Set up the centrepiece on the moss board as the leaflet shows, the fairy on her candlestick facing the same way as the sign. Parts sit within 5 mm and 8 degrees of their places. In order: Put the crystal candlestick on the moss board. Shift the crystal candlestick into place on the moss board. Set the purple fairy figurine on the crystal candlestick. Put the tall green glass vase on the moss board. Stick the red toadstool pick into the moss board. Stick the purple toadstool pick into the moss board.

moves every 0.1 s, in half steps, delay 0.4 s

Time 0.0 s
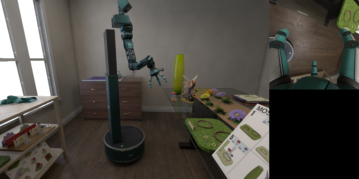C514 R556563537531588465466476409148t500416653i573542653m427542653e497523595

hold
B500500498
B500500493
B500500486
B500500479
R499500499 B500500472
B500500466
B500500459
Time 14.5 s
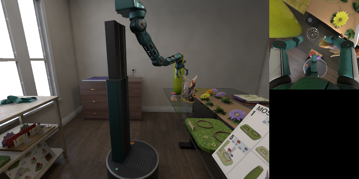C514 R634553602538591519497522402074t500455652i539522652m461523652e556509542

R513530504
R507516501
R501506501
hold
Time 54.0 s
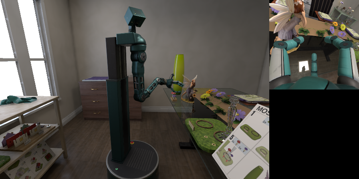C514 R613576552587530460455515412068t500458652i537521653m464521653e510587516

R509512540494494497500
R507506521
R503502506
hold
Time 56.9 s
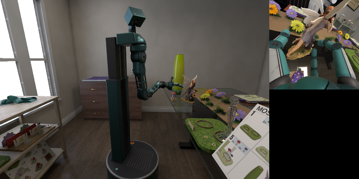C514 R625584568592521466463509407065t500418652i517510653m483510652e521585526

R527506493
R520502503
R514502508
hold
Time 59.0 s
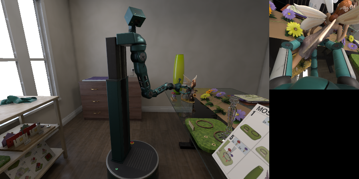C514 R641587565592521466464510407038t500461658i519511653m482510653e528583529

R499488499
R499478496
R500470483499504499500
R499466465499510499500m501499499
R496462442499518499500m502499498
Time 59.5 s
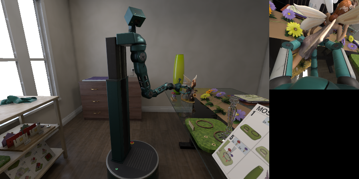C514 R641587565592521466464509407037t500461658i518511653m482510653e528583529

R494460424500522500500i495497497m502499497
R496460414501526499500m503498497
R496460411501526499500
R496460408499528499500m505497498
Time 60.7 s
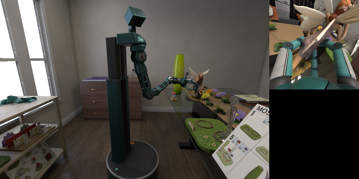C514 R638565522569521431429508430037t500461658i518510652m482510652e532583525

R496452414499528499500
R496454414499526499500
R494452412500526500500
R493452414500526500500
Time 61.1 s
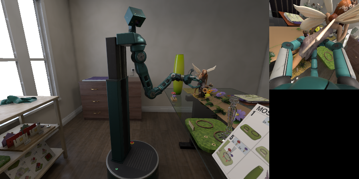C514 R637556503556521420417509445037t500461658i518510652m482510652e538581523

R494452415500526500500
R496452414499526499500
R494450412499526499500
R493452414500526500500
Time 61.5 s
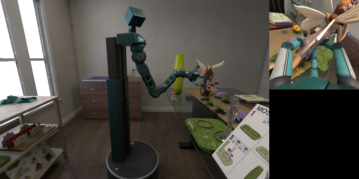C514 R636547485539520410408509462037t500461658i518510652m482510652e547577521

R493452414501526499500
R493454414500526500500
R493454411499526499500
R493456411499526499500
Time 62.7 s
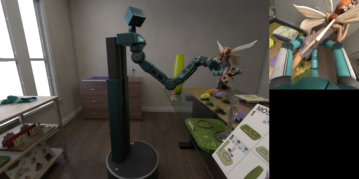C514 R631521431486521403402509516037t500461658i518510652m482510652e574555500

R493502431499518499500
R496514453499512499500
R499520473500506500500
R499514490
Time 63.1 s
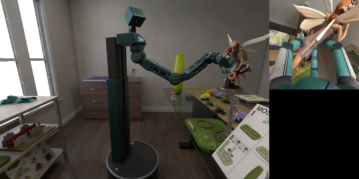C514 R628516411468520408407509535037t500461658i518510652m482510652e579543489

hold
hold
hold
hold
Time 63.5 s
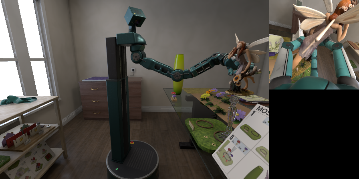C514 R627519400458521412411509544037t500461658i518510652m482510652e581536483

hold
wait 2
R499500504499500499500t500511499i497498499m500500501
R499504504497498497500
R497508503497496497500m501500500
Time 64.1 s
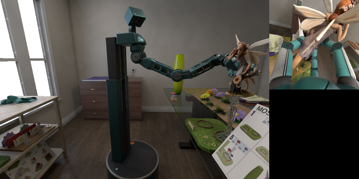C514 R627519400458521411411509544037t500461658i518510652m482510652e580536483

R496510501497496497500t500512498
R496510501m502499499
R499510501499498499500t500508499i498499499
R500508503499498499500
R499510501
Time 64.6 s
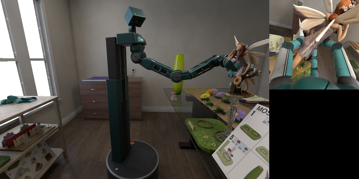C514 R627520400460520411410510543038t500460659i518510653m482510653e579538484

R499510501
R499498501
hold
Rt500507499
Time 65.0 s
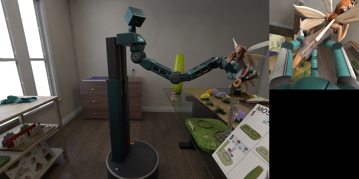C514 R627523400462520410410512541038t500460659i518510653m482510652e578541484

Ri499499499
hold
R500498500
Rt500500499i499500500
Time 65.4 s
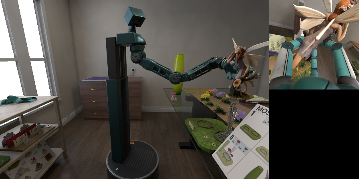C514 R627523400462520410410512541038t500460659i518510652m482510652e578541484

Rt500496499
hold
Rt500497499
Rt500496499
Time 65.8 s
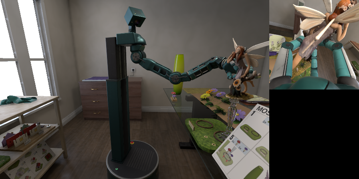C514 R627523400462520410410512541038t500459659i518510652m482510652e578541484

R500502500t500494500i499500500
Rt500492500
Rt500492500
Rt500493499
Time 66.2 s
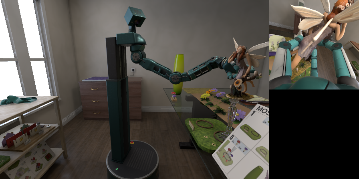C514 R627522400462519410410512541040t500454657i517510652m483510652e578541484

Rt500494499
Rt500494499
Rt500494499
Rt500495499
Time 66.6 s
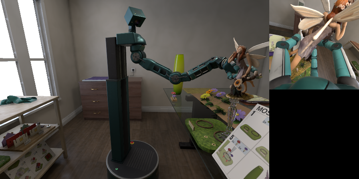C514 R627523400462519410410512541046t500445657i516509652m483510652e578541484

hold
hold
hold
R501500499
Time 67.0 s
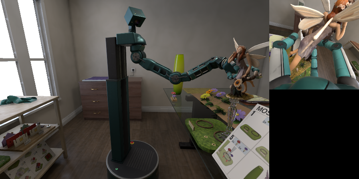C514 R627523400462520410410512541050t500439656i516509652m484510652e578541484

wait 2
R497500500
R496500501
R496502501
R496502501
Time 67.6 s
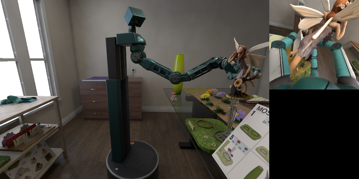C514 R627523400462520410410512541051t500437656i516509652m484510652e578541484

hold
Rt500503500
Rt500504500
hold
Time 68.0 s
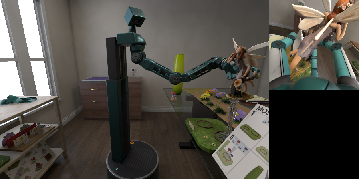C514 R626523400462520410410512541051t500437656i516509652m484510652e577542484

Rt500499498
Rt500491499
Rt500491499
Rt500492499
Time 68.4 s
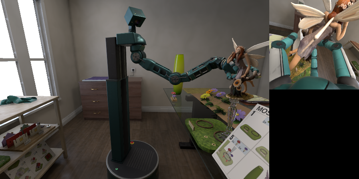C514 R626523400462520410410512541050t500439656i516509652m484510652e577542484

Rt500493499
Rt500494499
hold
Rt500496499
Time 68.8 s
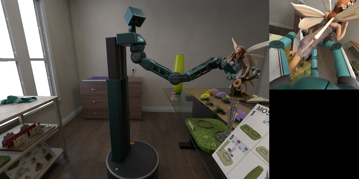C514 R626523400462520410410512541055t500432654i516509652m484510652e577542484

hold
Rt500497500
Rt500498500
Rt500498500
Rt500497500
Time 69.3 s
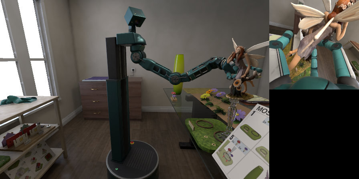C514 R626523400462520410410512541060t500424653i516509652m484510652e577542484

R500498503
R500498511t500497500
R501498524t500496499
R510494538t500496499
R518490549
R527486561t500498499
R528486571500500500500
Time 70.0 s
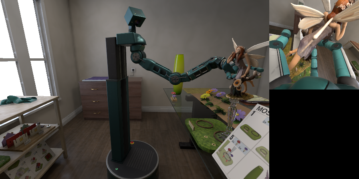C514 R626523402462520410410512541063t500419653i516509652m484510652e578543485

R523494579500492500500
R513508589499484499500
R500522596497474500500
R494530602497466500500
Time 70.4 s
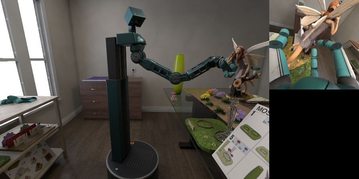C514 R629521411462520410409512541065t500415652i516509652m484510652e580542490

R490532603497464500500
R489532605496464499500
R490530603496462499500
R492530605494462500500
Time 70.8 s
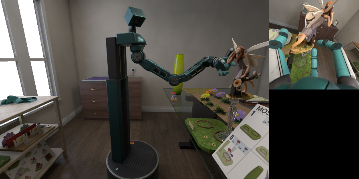C514 R632523431476519405405513527066t500415651i516509652m484510652e575554503

R492528605496462501500
R492528607497462500500
R493526606497464500500
R493526606496464499500
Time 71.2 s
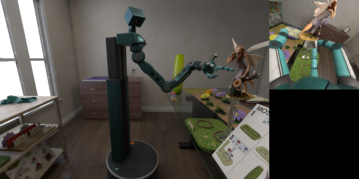C514 R631529453503516401401514499066t500415651i516509652m484510652e562568513

R494526607496462499500
R493526606497462500500
R494524607497464500500
R493524606496464499500
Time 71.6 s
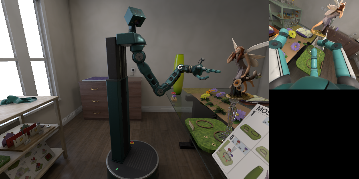C514 R630535476529513405405514472066t500415651i516509652m484510652e548577521

R494524607496464499500
R494522605497464500500
R494522605497464500500
R493524606497462500500
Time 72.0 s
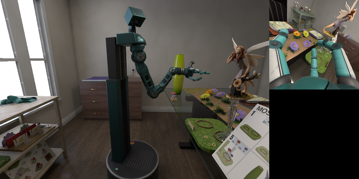C514 R630540499554511416416513448066t500415651i516509652m484510652e536582524

R493524606496462499500
R493524606496462499500
R493526606496464499500
R493526603497464500500
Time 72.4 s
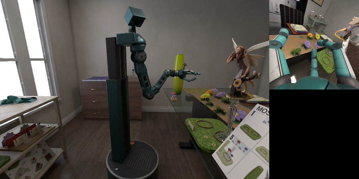C514 R629544518571509430430512430066t500415651i516509652m484510652e530583525

R493528603497462500500
R492528602496462501500
R490530603494462500500
R490530603496462499500
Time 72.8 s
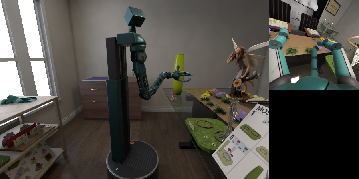C514 R628549541587506451451510413066t500415651i516509652m484510652e523585524

R489534602497462500500
R489536602497462500500
R487536600497462500500
R487538600496460499500
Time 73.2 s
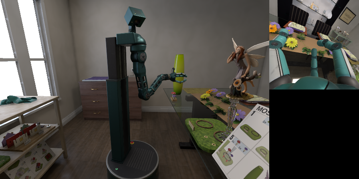C514 R626556566598505479479507403066t500415651i516509652m484510652e521585525

R486542599496460499500
R486546596497462500500
R485546595497462500500
R487546589496462499500
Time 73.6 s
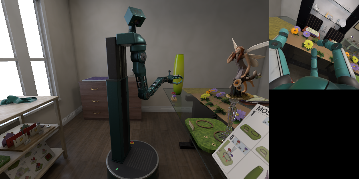C514 R623562586600505502502505400066t500415651i516509652m484510652e521585526

R489544576496466499500
R493540566497472500500
R499532552499478501500
R504524538499484501500
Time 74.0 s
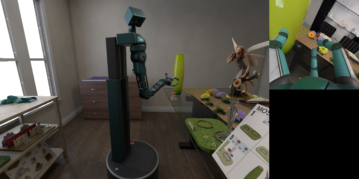C514 R620571607596505528528503404066t500415651i516509652m484510652e523584529

R506512520
hold
hold
hold
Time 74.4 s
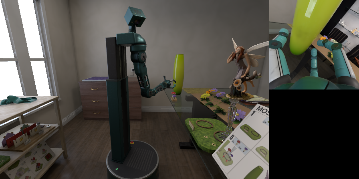C514 R618580622588505548548501412066t500415651i516509652m484510652e529582534

Rt500499500i504502501m496502502
Rt500491497i523514505m477514505
Rt500484491i548528502m452528502
Rt500482487i567539488m436537490
Rt500485487i555532482m448530484
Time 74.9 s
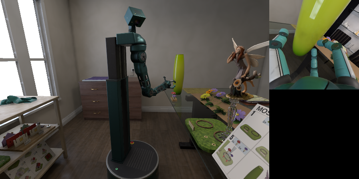C514 R619581624587506550550501413066t500415651i516509652m484510652e530582535

Ri534520483m467519485
Ri517510488m481511487
hold
hold
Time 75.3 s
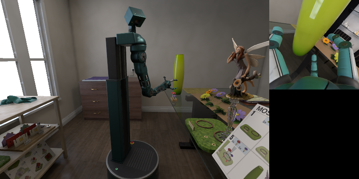C514 R619581624587506550550501413139t500401644i558534656m442533656e530582535

Ri501501499m498501498
hold
R511500506
R527502516
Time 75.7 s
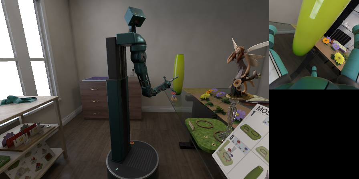C514 R619581624587506550550501413148t500392636i594554638m406554638e530582535

R544504524499500499500
R552506527499498499500
R554506528
R552504530
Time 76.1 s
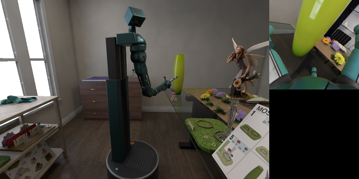C514 R620581625587505550550501413148t500392635i595555637m406554637e530581535

R551504528
R550502527
R542504525
R533502521
